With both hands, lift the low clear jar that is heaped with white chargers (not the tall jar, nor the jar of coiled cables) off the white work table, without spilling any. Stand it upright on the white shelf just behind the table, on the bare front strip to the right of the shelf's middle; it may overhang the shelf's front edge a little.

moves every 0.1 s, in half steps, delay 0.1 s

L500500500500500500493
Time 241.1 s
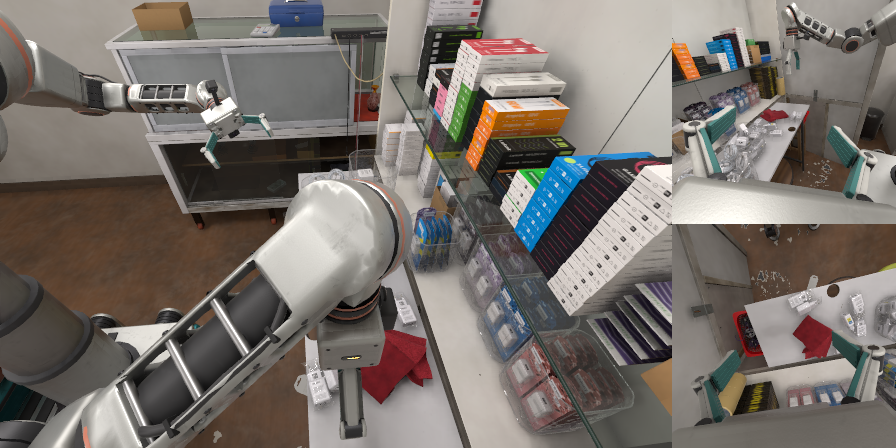C545 R499610288500600500490500600144e433578250 L439603417552514416417531453144e321590466

R500500500500484500500 L507498499501496503500
R500500500500456500500 L518492499500492506481
R500500500500420500500 L531486498500484511500
R500500500500388500500 L545478497501478513487
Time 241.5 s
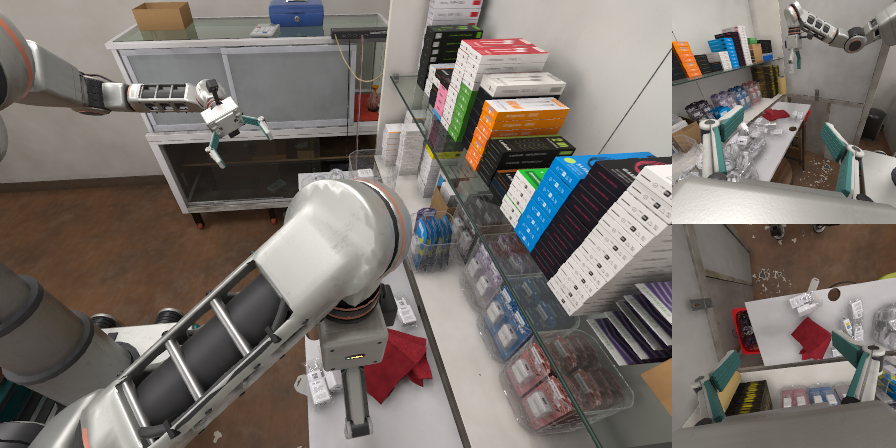C545 R499610289500600500472500596144e433577249 L441602417555515418418528450125e321589467

R500500500500366500500 L554474496501472518500
R501500498500356500500 L558472496503470519487
R500500500500352500500e504490484 L561472495502468520500
R500500500500350500500e502494490 L561472495500468520487
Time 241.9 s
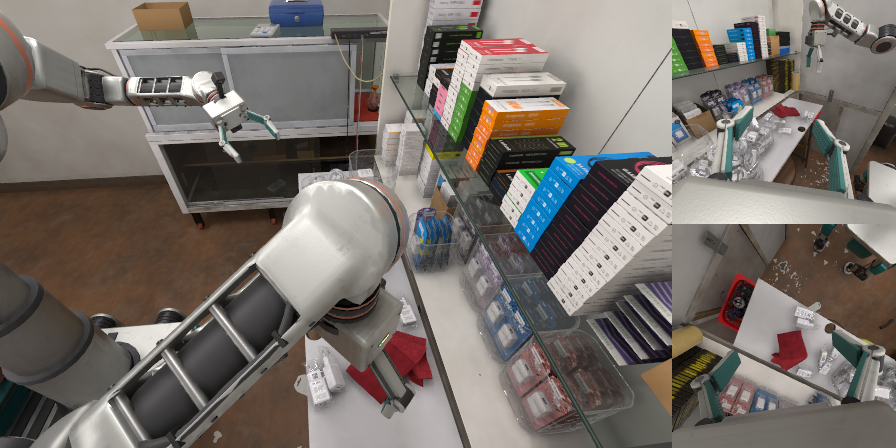C545 R499610289500600500414500550144e434575246 L450598417565522427424521439100e323585470

R500500494500350500500e502498496 L560470492500468520500
R501500492500350500500e501498498 L558470490501468518487
R502500490500352500500e501498498 L558468490503468519500
R502500490500354500500e501498498 L557468489503470519500e560398544
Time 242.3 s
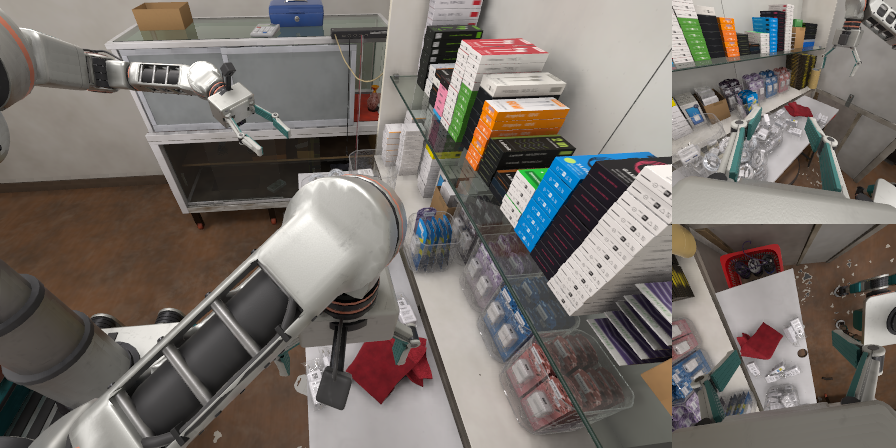C545 R499610290500600500404500470144e434575245 L460594416573530439434513426075e330573477

R502492505498374495485e499500502 L556468491501470518487e561426530
R503480529492406484500 L555470493501470518500e559472509
R503466560490438472467 L557470493501468518486
R504458584489458465500 L562468496502466520500
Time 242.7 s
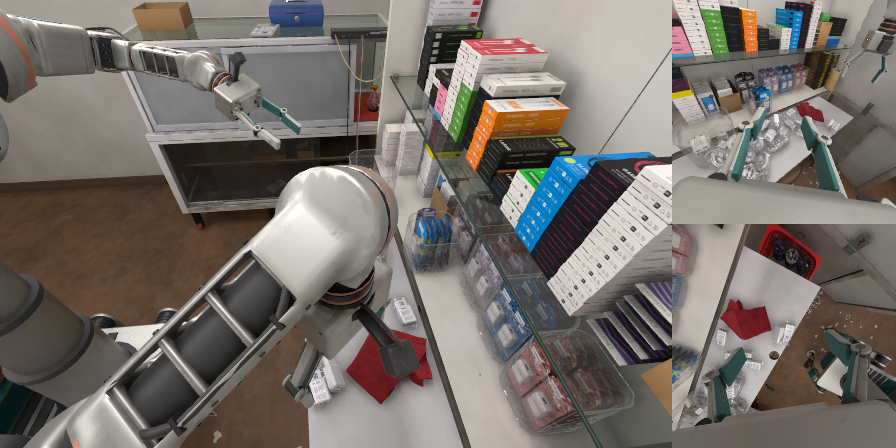C545 R499607293507600498437503422116e434575247 L468589415578538451445508417050e340565480

R503452601488466462476 L565470499502466520487
R501448613488468462500 L564470503502466520500
R501446613488468462476 L561470499500466520487
R502446609488468462500 L561468495500468520500
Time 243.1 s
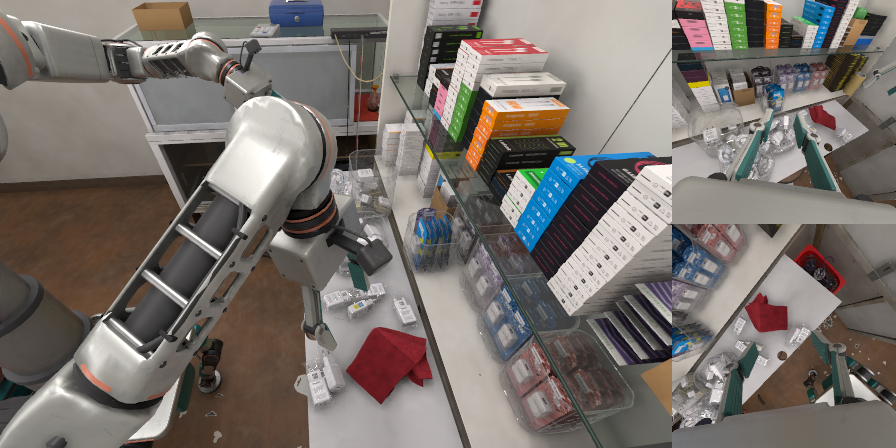C545 R500599310528596494454508411078e434575256 L478585414581548466460503408025e353573476

R502446609488468462476e496492561 L559468494500468520493
R503446612488466462500e494492560 L557470498502468520500
R501446613488466460476e492494562 L557472498502468520500
R501446611490466461500e488496560 L556470495503468519500
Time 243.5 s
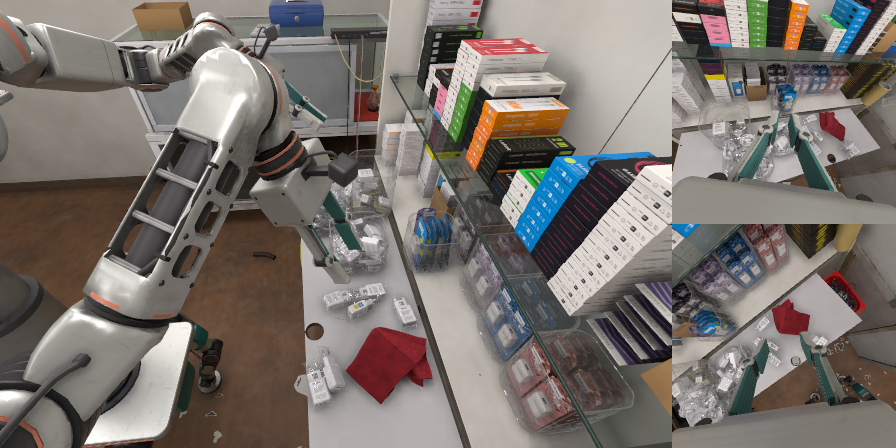C545 R501591327548588494473509404041e433573266 L488580414580557480476500403018e370574470

R501454591492472468500e492492546 L548474494502474516500
R501470559e503480519
R501486529498492490500e515470491 L513492499
Re522462474
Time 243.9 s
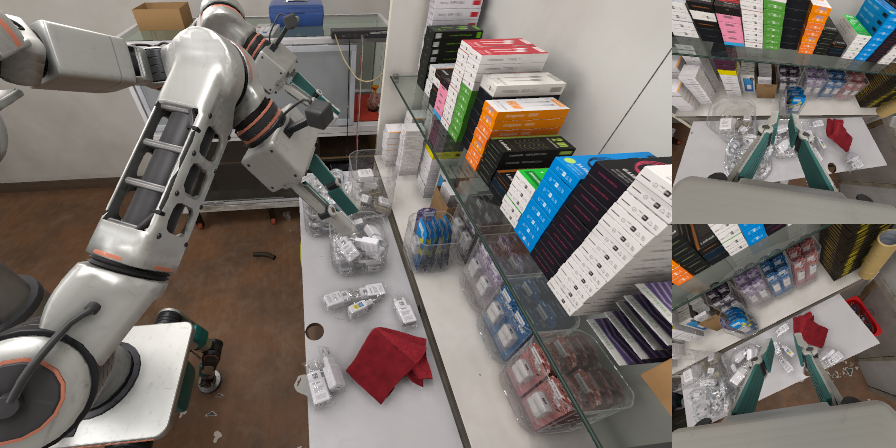C545 R501585339560580497486507401035e433571271 L494577413577563490487499401018e381571465

R500494511500496496483 L507498499501496503500
R501480539497488486500 L522490498501488507500e535474489
R500464574493478475500 L538482496501480513500e563448479
R500452600490472468500e489490552 L552474496501472518500e578430470
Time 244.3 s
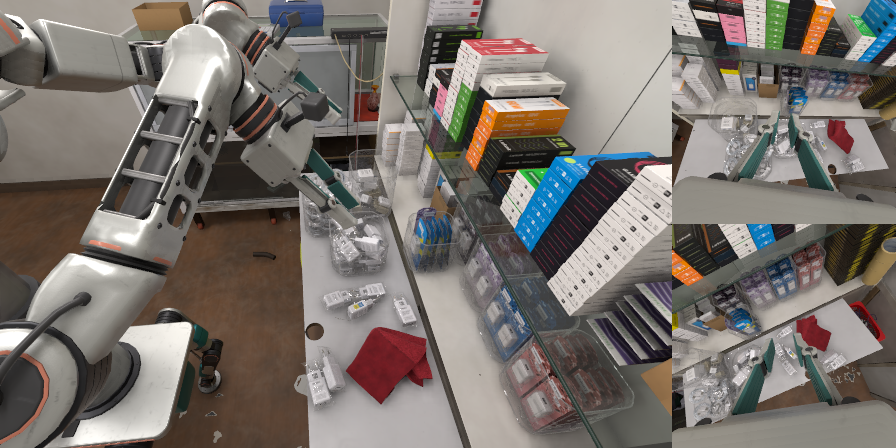C545 R501583344565576499491507401018e434567271 L496576413576565494492499400018e386568464

R500450604489470465500e486490555 L554474496501472518500e584420464
R499454595492474468500e489488547 L547476496502474516500e572428463
R499462575493478475500e492486536 L536480498501480513500e554442470
R500474548e496488520 L520486498
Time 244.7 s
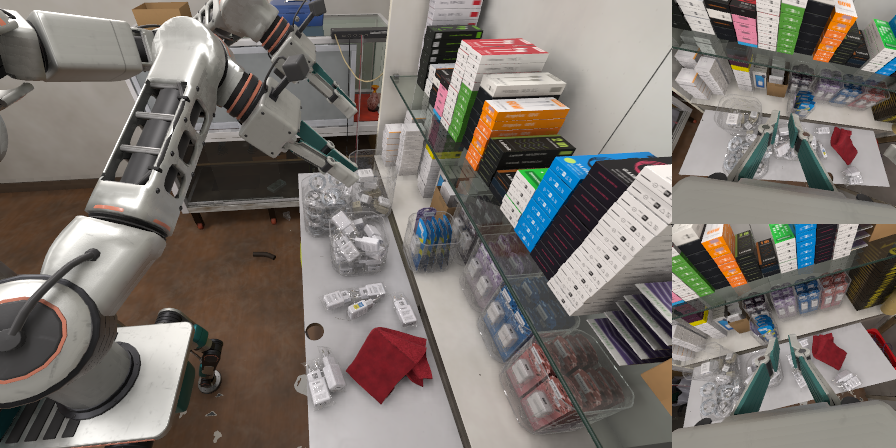C545 R501575359577564505506501400018e433564280 L504572412569572504506500400018e398557458

Re499494508 L511492500
L503496499500496500500
L502500501500498500500
hold
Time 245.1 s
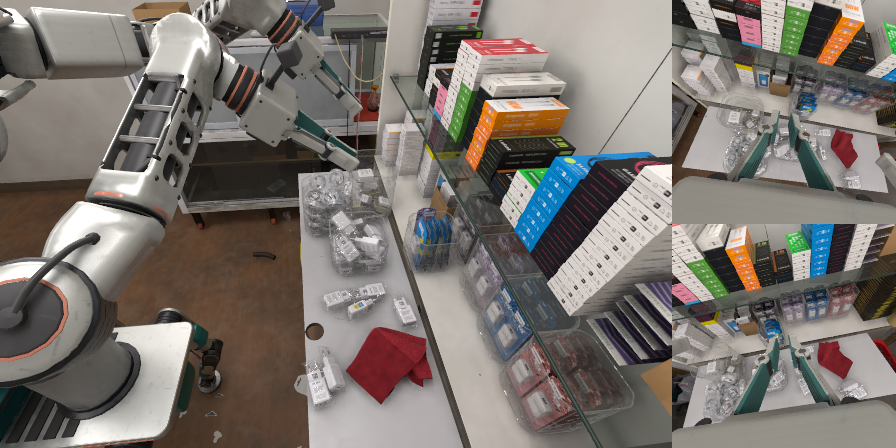C545 R501574362578562507509500400018e432564281 L506571412568573506510500400018e400555457

hold
L500500500
R500504500 L500502500
R500510500e502506496 L500508500e498502504
R500520500e504510495 L500520500e498510504
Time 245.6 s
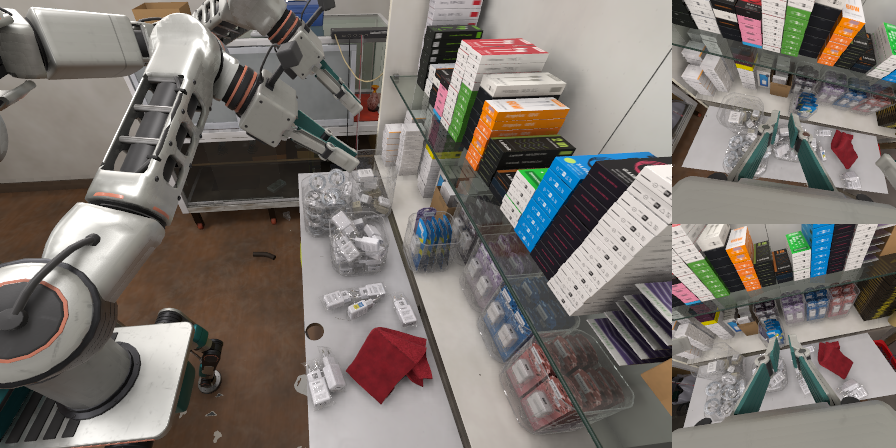C545 R501574362578562507509500400018e432564281 L506572412568573506510500400018e400555457

R500532500e505522493 L500532500e496520505
R502544501e502536494 L500544500e497534503
R502554501e499552497 L500556500e497544503
R502566501e496566498 L500566500e497554503
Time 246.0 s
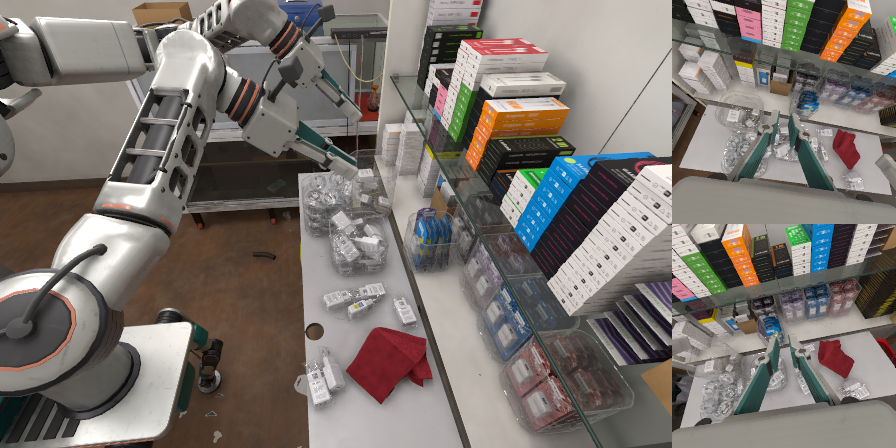C545 R501580362578562507509500400018e433569280 L506578412568573507510500400018e400559457

R500572500e495576502 L500572500e498558504
R500570500e497576503 L500570500e500558504
R500568500e499576502 L500568500e500558504
R500562500e503570503 L500562500e505556504
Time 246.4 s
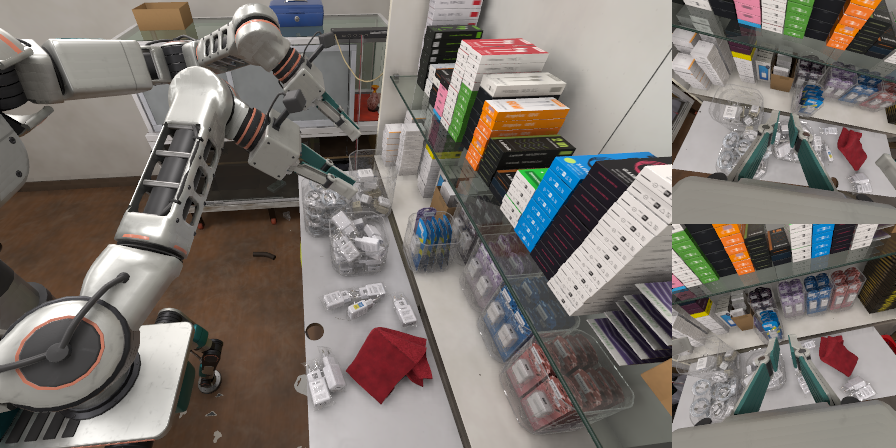C545 R501591362578562507509500400018e432580280 L506589412568573507510500400018e399568458

R500562500e503572503 L500564500499500502500e505558504
R502560501e505570504 L502560501e507556505
R502562501501500503500e504574506 L502562501e508556506
R500562500e507574505 L502560501e508556508
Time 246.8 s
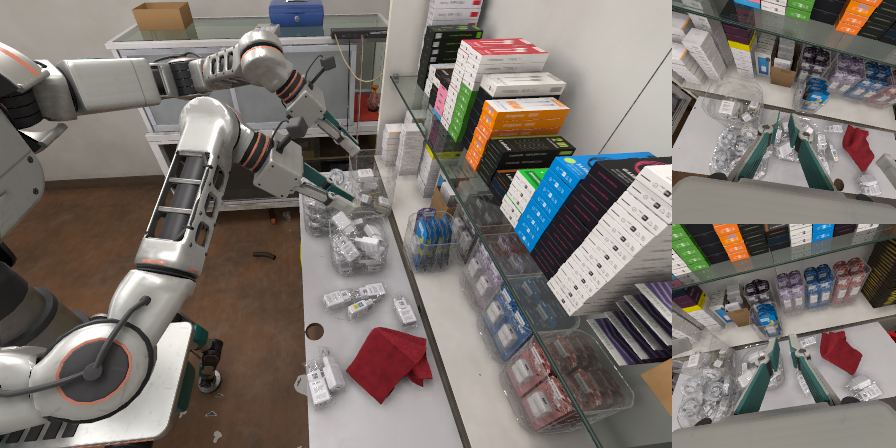C545 R501601362578562507510500400018e433592281 L506599412567574506510500400018e400577459

R500564500e509574504 L500566500e510560508
R500562500e514570504 L500564500501500503500e511560509
R502560501e519566501 L500562500e513560510
R502562501e522564500 L500562500e513562510
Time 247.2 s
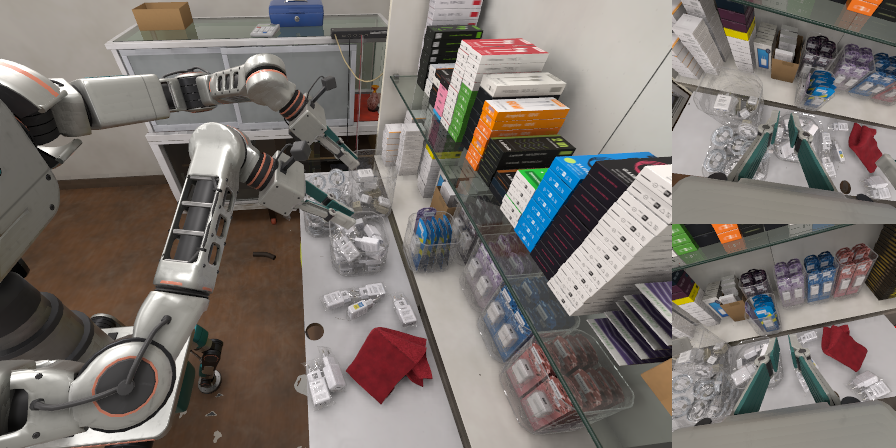C545 R501611362577563508510500400018e435603281 L506609412567574507510500400018e402587460

R503560499499500502500e524562499 L502560501e512560512
R500562500e524564499 L502562501e514562512
R500558500e528562501 L502558501e516560513
R500564500e529566499 L501562498499500502500e516562513
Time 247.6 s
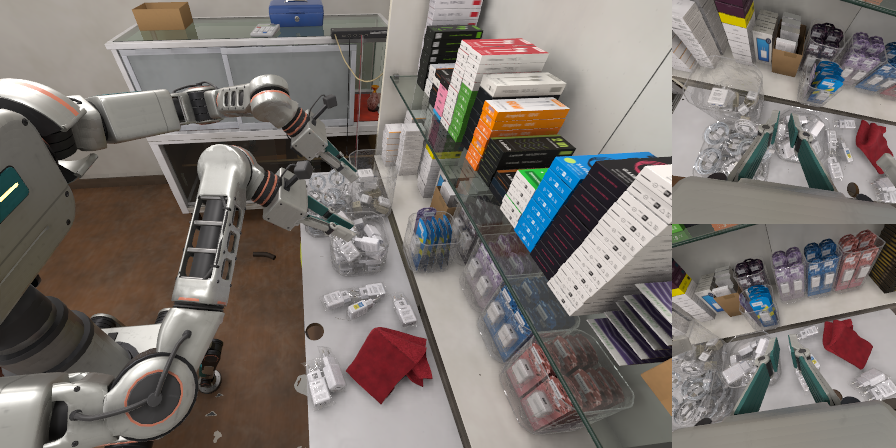C545 R501621362577563508510500400018e438614281 L506619412567574507510500400018e404597462

R502558501e532562500 L501558498e518560514
R503560499e533562499 L500560500e517562516
R500554500e537558500 L500554500e517560516
R500554500e537556500 L500554500e519560517
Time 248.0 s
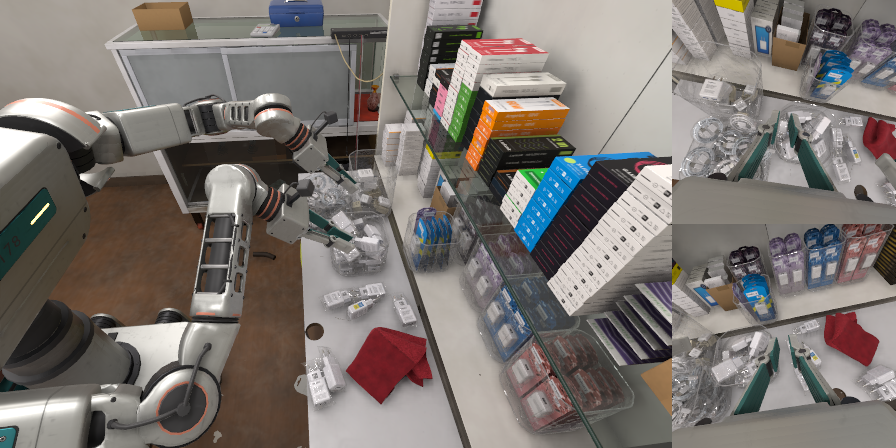C545 R502630362577563508510500400018e444624281 L506628412566575506510500400018e407606465

R500550500e539556501 L500552500e519560517
R500550500e540554502 L500550500e519560517
R500548500e542552502 L500546500501500498500e521560517
R498540499499500497500e547544502 L500540500e524556516
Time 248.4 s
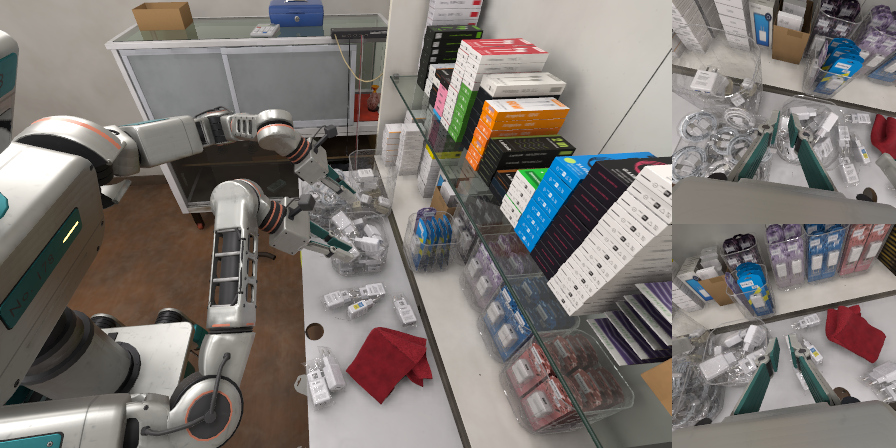C545 R501638362577563508510500400018e450632281 L506636412566575506510500400018e410616467

R498530499e549532503 L500528500502500496500e524550516
Re540518504 Le519536512
R499502502501500498500 L497500501500500496500
R500494500 L498494499
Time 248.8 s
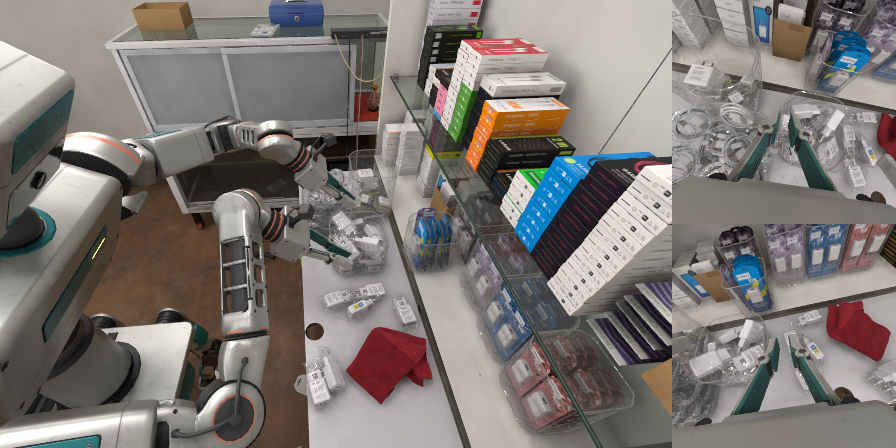C545 R502642362578562508510500400018e457637281 L506639412568573507510500400018e413622469

R497496501501500498500
hold
hold
hold
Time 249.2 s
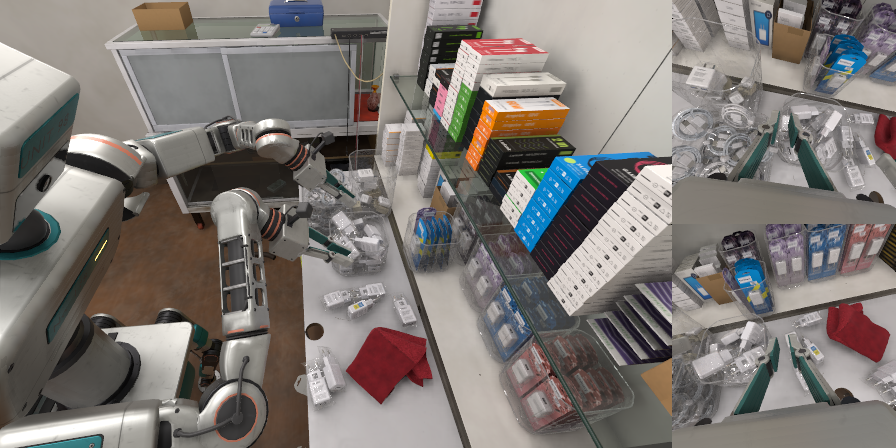C545 R501641362579561508510500400018e457636281 L506639412568573507510500400018e413623469

hold
R496508520 L502506501
R494514541 L506512500e501492503
R494520562 L510518502e501492503
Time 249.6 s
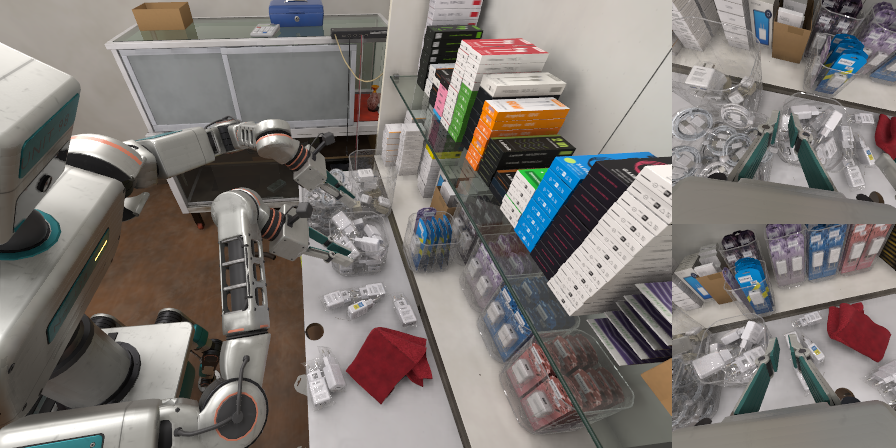C545 R501642365578562508510500400018e456637283 L506639412568573507510500400018e413623469

R499526565500502500500 L516522502501500503500e501490503
R516532550 L524530504e503494499
R534540532 L535538504e506496496
R551546517 L543550505e510506491
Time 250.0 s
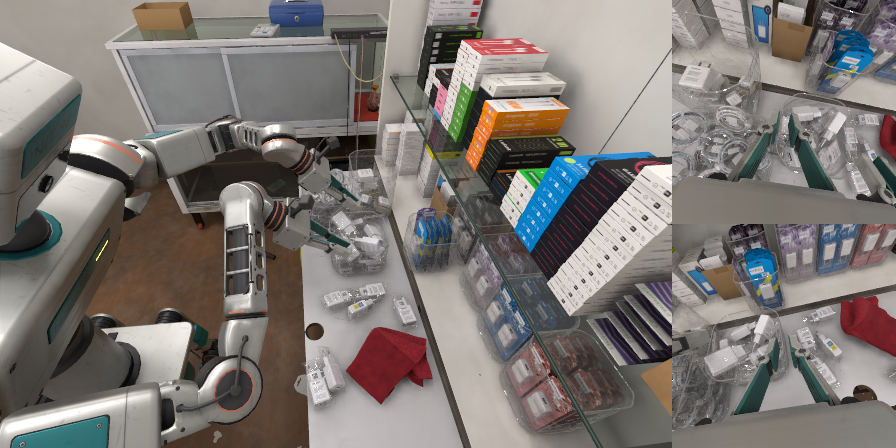C545 R502646373578562507509500400018e451639292 L509643412568573507510500400018e414621469

R559552509e486530503 L548554505e510510491
R553544507e492522499 L542548504e509508493
R544534503e494514498 L533538503e506502496
R528522501 L521524502
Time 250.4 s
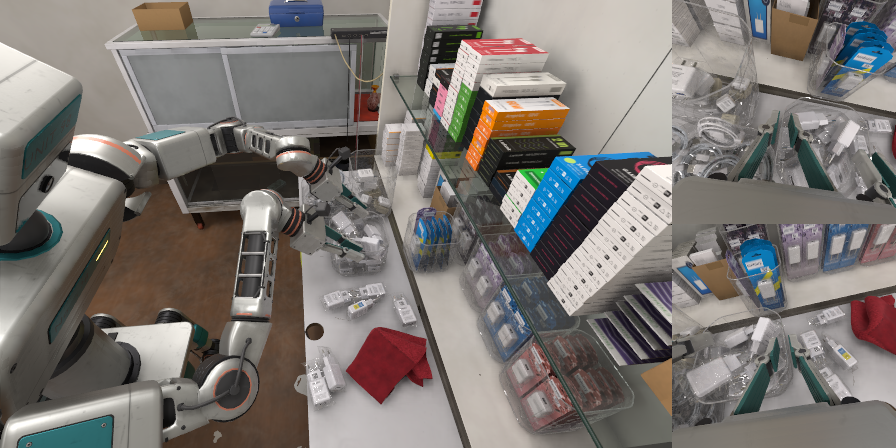C545 R511653375578562507509500400018e449643293 L516651413567574507510501400018e416622468

hold
hold
R501502498500500500482 L500502500500500500482
hold
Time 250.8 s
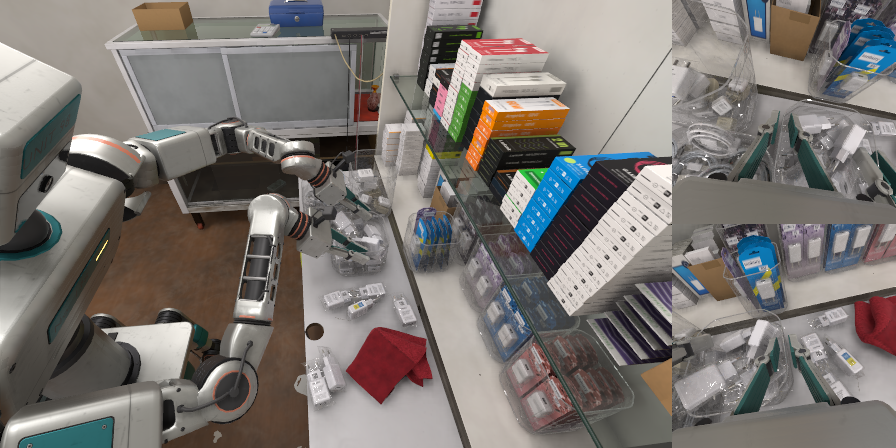C545 R513654375579562507509500400018e449644292 L518652413567574507510500400018e416622468

hold
hold
hold
hold
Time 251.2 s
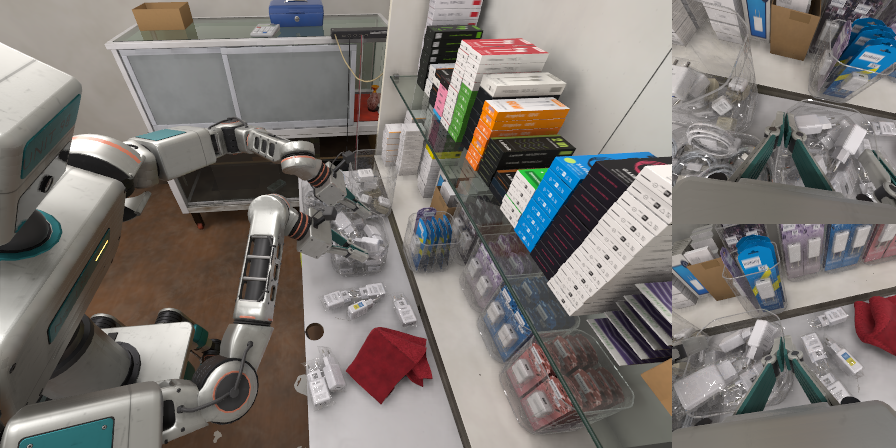C545 R513655375578562507509500400001e449644292 L518652413567574507510501400002e416622468

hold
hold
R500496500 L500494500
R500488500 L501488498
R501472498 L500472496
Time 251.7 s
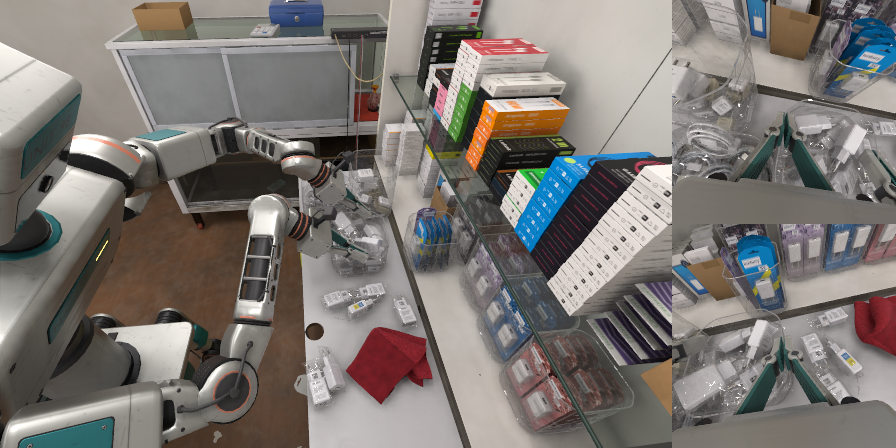C545 R513654375578562507509500400001e449644292 L518652413567574507510501400002e416622468

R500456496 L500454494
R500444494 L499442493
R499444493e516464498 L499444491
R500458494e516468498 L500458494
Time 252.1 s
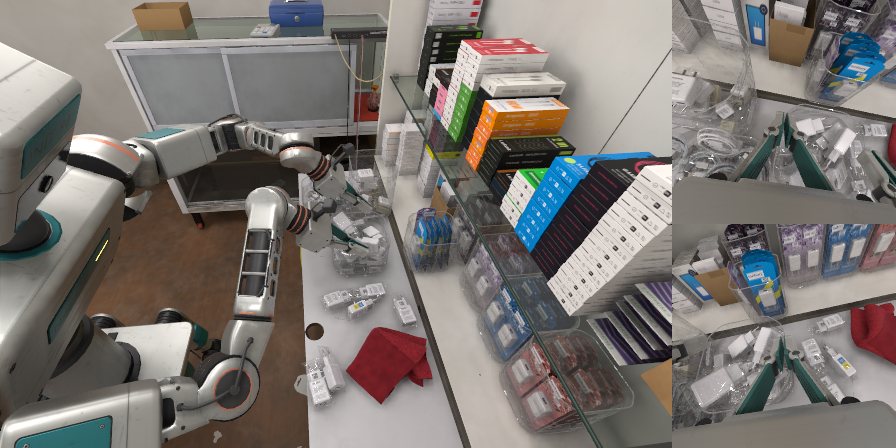C545 R513646374579561507509500400004e450639293 L518644412568573507510501400002e417618467

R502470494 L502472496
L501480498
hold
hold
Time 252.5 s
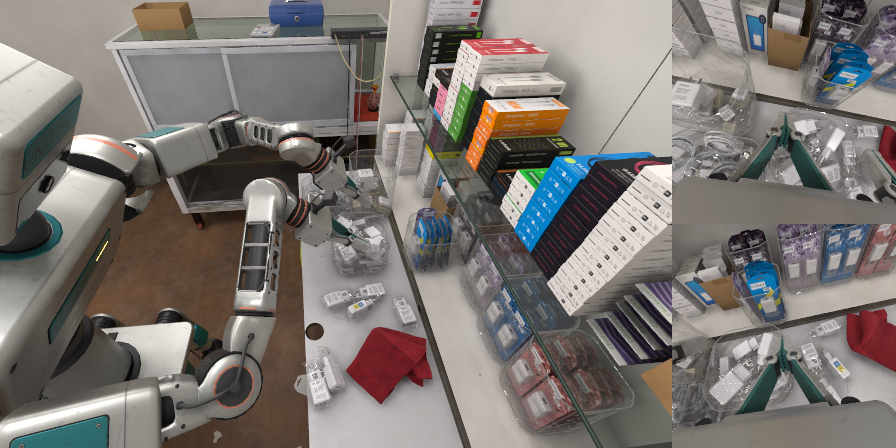C545 R513642373578562507509500400000e452636292 L518640412567574507510500400000e419616466

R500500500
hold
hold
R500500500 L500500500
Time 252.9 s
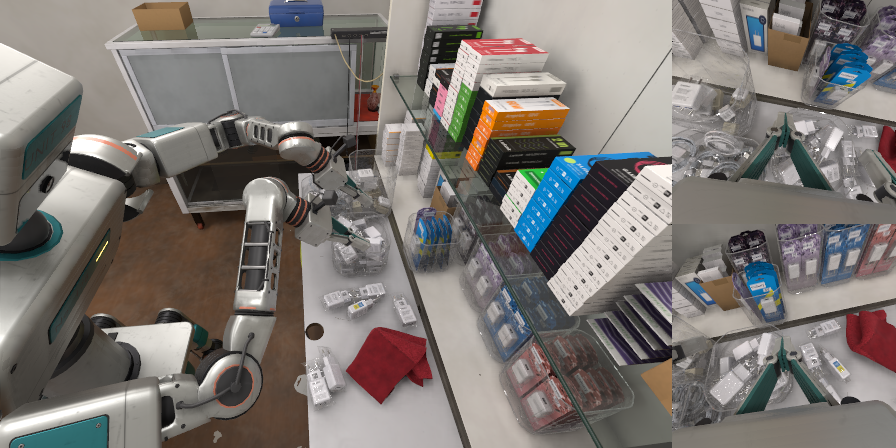C545 R513642373578562507509500400000e452636292 L518640412567574507510501400000e419616466

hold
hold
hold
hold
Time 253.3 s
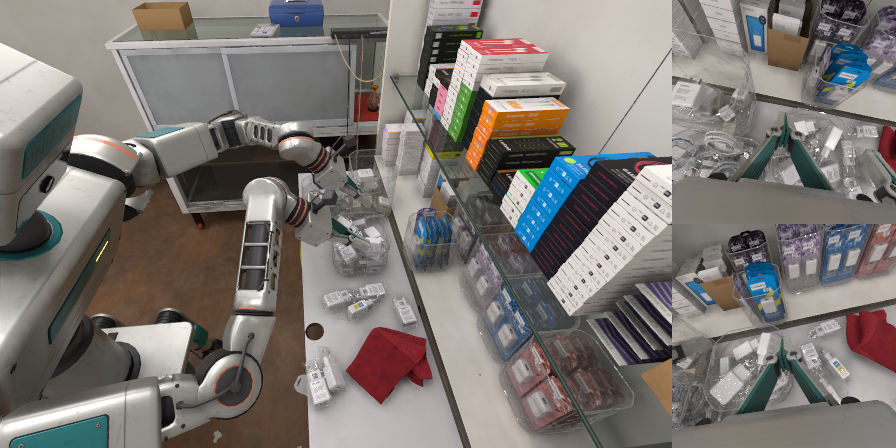C545 R513642373578562507509500400000e452636292 L518640412567574507510501400000e419616466

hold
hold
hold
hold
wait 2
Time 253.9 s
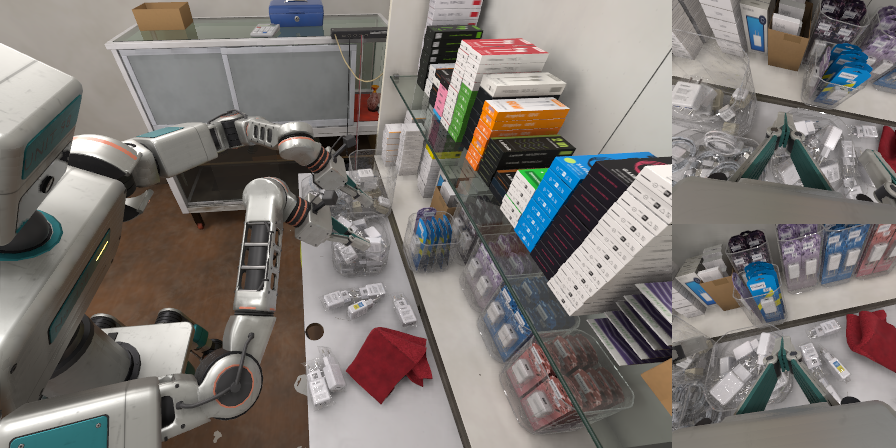C545 R513642373578562507509500400000e452636292 L518640412567574507510501400000e419616466

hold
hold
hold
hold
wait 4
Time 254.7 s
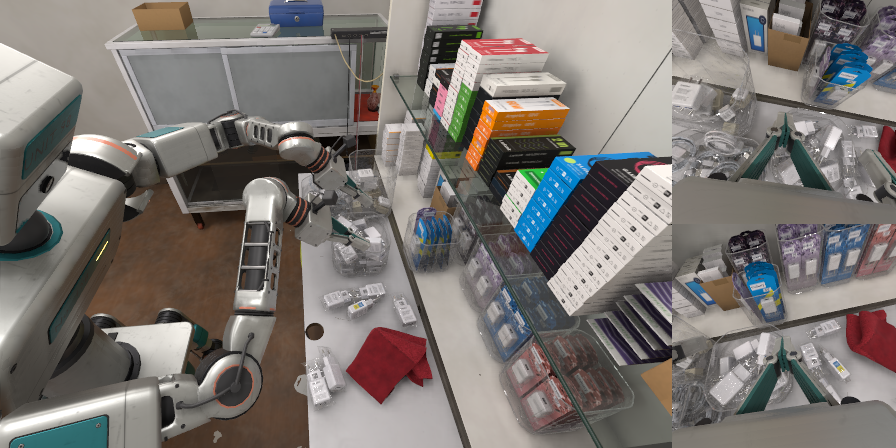C545 R513642373578562507509500400000e452636292 L518640412567574507510501400000e419616466

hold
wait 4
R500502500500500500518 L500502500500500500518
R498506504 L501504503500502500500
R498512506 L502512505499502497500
